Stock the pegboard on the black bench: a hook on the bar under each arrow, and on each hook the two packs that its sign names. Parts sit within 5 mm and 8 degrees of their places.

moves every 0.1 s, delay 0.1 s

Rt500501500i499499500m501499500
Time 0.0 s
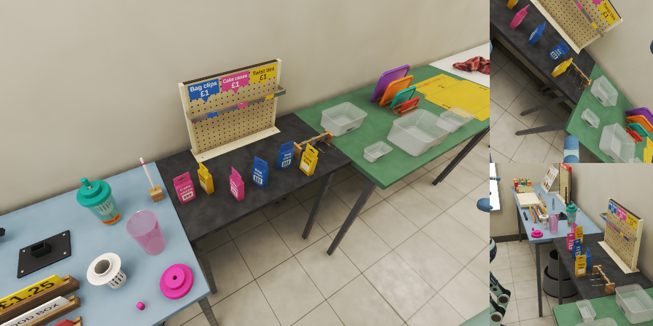C546 R594561305447540574572475565142t500418647i571541647m429541647e545509254

Rt500502500i495497501m505497501
Rt500520506i482489506m518489506
Rt500525507i482490505m518490505
Rt500523505i481489504m519490504
Rt500513502i481489502m519489502
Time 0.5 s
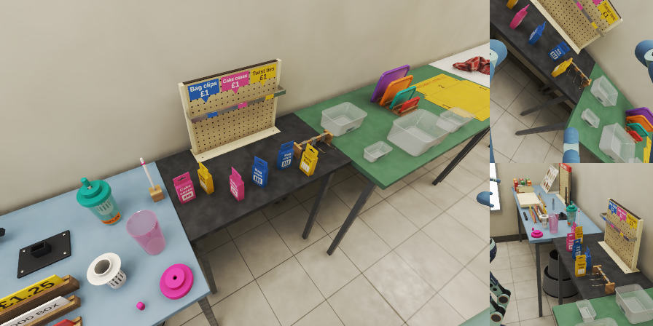C546 R594561305447540574572475565116t500434652i557533651m443533651e545509254

Rt500507500i481489501m519489501
Rt500506499i481490499m518489499
Rt500507499i482490498m518489498
Rt500509498i482490496m518490496
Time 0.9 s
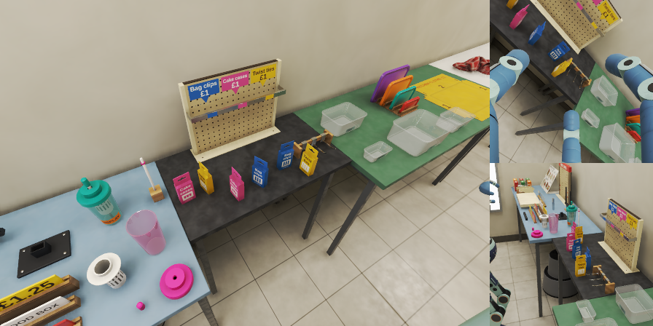C546 R594561305447540574572475565072t500449653i535520653m464521653e545509254

Rt500510497i483490495m517490495
Rt500510496i487492495m513493495
Rt500510495i492495497
Rm504498499
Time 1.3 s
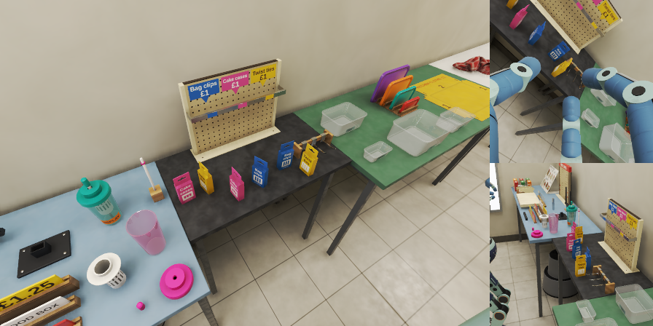C546 R594561305447540574572475565031t500463649i514508647m486508647e545509254

B502498501
B506494505
B513489510
B519483516
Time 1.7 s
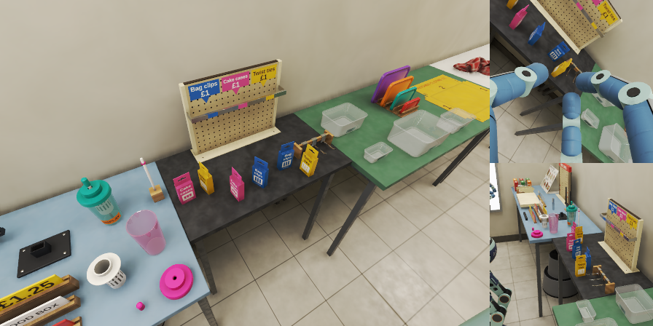C546 R594561305447540574572475565023t500468646i512507646m488507647e546509255

B525478520
B530474524
B534470527
B537467530
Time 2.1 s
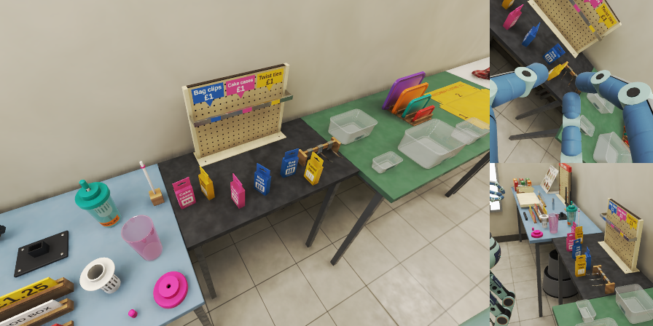C546 R594561305447540574572475565023t500468646i512507646m488507647e546509256

B539466531
B540466532
B540466532
B539467531
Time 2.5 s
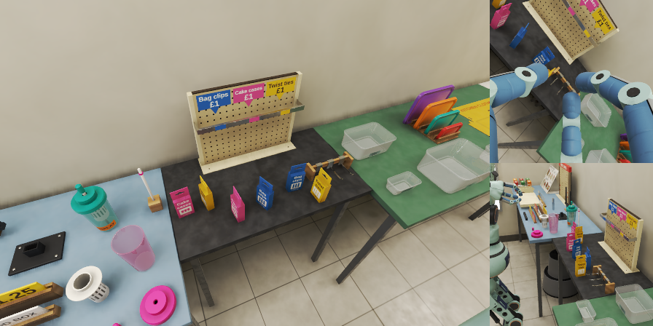C546 R594561305447540574572475565023t500468646i512507646m488507647e546509256

B537468529
B533471526
B528475522
B524479519
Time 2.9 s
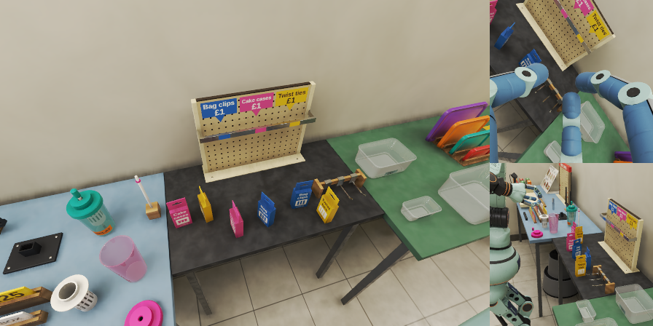C547 R593561305447540574572475565023t500468646i512507646m488507647e545509255

B518485515
B512490510
hold
hold
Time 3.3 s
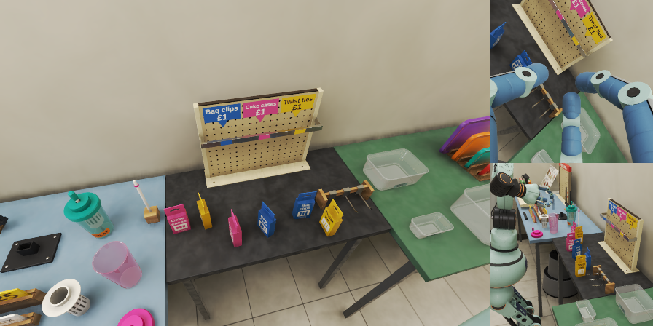C547 R594561305447540574572475565023t500468646i512507646m488507647e544509253

hold
hold
hold
hold
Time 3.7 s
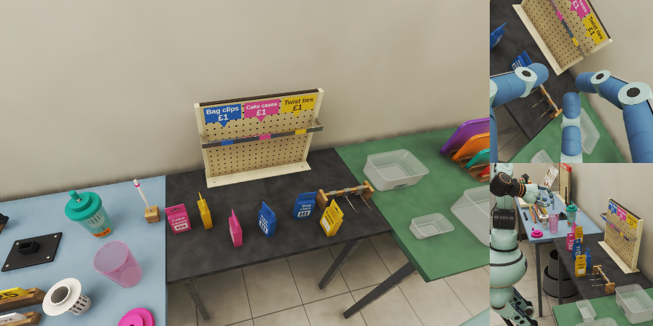C546 R594561305447540574572475565023t500468646i512507646m488507647e545509254

hold
hold
R498508508499498497500
R496518517497496494500
